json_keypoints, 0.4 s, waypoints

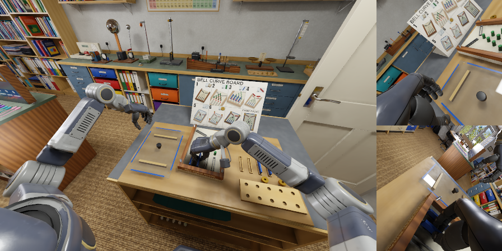R 472 45 63, 13 3 -99, 2 100 3, 1, tips 15 38 124, 23 54 125, 6 53 125, -10 43 56, -22 42 51. L 551 334 151, 0 0 -100, -91 42 0, 39, tips 15 -20 124, 21 -74 125, 4 -74 125, -12 -74 122, -28 -76 109. Base. Camera 117 19 564, 74 16 -65, 21 -98 0
{"right": {"points": [455.8, 41.6, 181.9, 471.6, 34.9, 62.6, 471.9, 55.8, 63.3], "thumb": [14.7, 37.5, 124.0], "index": [22.8, 53.8, 125.4], "middle": [5.8, 53.1, 125.2], "ring": [-10.4, 43.2, 55.6], "little": [-21.9, 42.1, 51.0]}, "left": {"points": [550.8, 333.5, 271.2, 523.8, 346.2, 151.2, 577.6, 321.0, 151.1], "thumb": [15.3, -19.7, 124.1], "index": [20.9, -73.8, 125.1], "middle": [4.1, -74.2, 125.0], "ring": [-12.4, -74.3, 121.7], "little": [-27.5, -76.2, 109.3]}, "base": [0.0, 0.0, 0.000]}

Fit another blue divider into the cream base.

{"right": {"points": [463.5, 41.3, 176.6, 471.5, 35.4, 56.6, 471.9, 55.3, 57.3], "thumb": [16.0, 53.3, 118.5], "index": [21.1, 44.2, 121.7], "middle": [5.4, 45.3, 121.4], "ring": [-10.6, 43.5, 55.4], "little": [-21.5, 42.1, 50.9]}, "left": {"points": [550.3, 332.7, 271.5, 523.5, 345.6, 151.5, 577.5, 320.5, 151.5], "thumb": [14.8, -19.4, 123.6], "index": [20.9, -74.0, 125.1], "middle": [4.1, -74.0, 125.4], "ring": [-12.4, -74.1, 121.7], "little": [-27.5, -76.8, 109.3]}, "base": [0.4, 0.1, 0.000]}
